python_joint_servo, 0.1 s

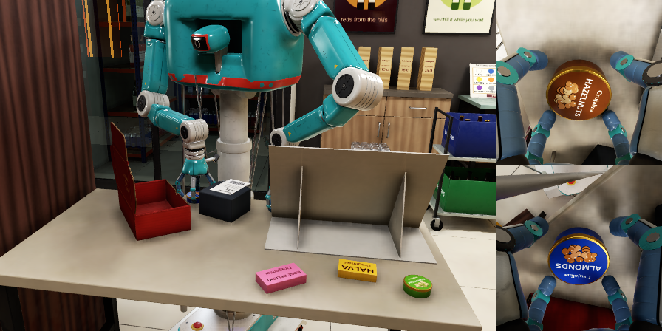R joints 14 5 -68 87 15 -89 40, 209 -11 21, -1 -1 -100, 86 51 -2, 77, tips 0 -45 123, 45 0 123, 0 45 123, -45 0 123. L joints 37 49 -115 118 16 -60 -4, 120 263 16, 0 1 -100, 40 92 1, 78, tips 0 46 123, 46 0 123, 0 -45 123, -46 0 123. Torso joints 637. Base. Camera 1193 794 535, -81 -50 -31, -53 85 1
right.servo_j([0.250, 0.079, -1.182, 1.523, 0.258, -1.552, 0.701])
right.gripper.move(0.077)
right.move_thumb(0.000, -0.045, 0.123)
right.move_index(0.045, 0.000, 0.123)
right.move_middle(0.000, 0.045, 0.123)
right.move_ring(-0.045, 0.000, 0.123)
left.servo_j([0.638, 0.857, -2.004, 2.058, 0.285, -1.048, -0.077])
left.gripper.move(0.078)
left.move_thumb(0.000, 0.046, 0.123)
left.move_index(0.046, 0.000, 0.123)
left.move_middle(0.000, -0.045, 0.123)
left.move_ring(-0.046, 0.000, 0.123)
torso.move(0.637)
base.move(0.000, 0.000, 0.000)

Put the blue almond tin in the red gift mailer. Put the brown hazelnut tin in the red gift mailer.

right.servo_j([0.250, 0.079, -1.182, 1.521, 0.258, -1.548, 0.700])
right.move_thumb(0.000, -0.046, 0.123)
right.move_ring(-0.046, 0.000, 0.123)
left.gripper.move(0.077)
left.move_ring(-0.045, 0.000, 0.123)
